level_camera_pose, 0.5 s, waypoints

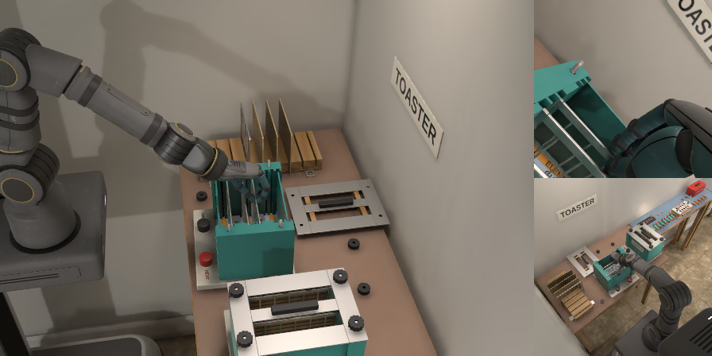R -22 863 939, 24 97 0, 96 -24 14, 0, tips 13 35 104, 19 45 105, 4 46 105. Base. Camera 1009, 0 65 76, 100 0 0
R494716485524597500596476514000t500500500i500500500m500500500 B500500500

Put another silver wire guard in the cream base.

R494707491524597500596476514011t500490500i498509500m499508500
